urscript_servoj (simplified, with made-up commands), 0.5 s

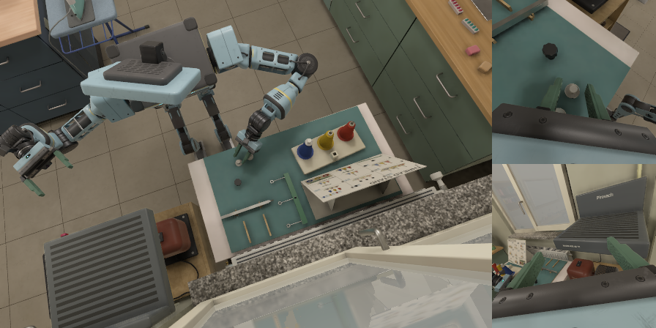R joints 41 65 53 121 -78 70 0, 418 -440 1218, 88 47 -7, 47 -88 -2, 110. L joints 90 68 -74 134 -111 42 4, 438 152 829, 34 -63 -70, -89 -46 -1, 40. Torso joints 334. Base. Camera 858 123 2037, -30 4 -95, 35 94 -7
right: servoj([0.7196, 1.1295, 0.9327, 2.1136, -1.3669, 1.2213, -0.0003])
right: rq_move(0)
left: servoj([1.5774, 1.1818, -1.2973, 2.3377, -1.9430, 0.7376, 0.0638])
left: rq_move(161)
set_torso([0.334])
set_base([0.000, 0.000, 0.0000])

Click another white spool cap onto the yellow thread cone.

left: servoj([1.5225, 1.1308, -1.3214, 2.2897, -2.0041, 0.7157, 0.0633])
left: rq_move(196)
set_base([0.000, 0.000, -0.0001])
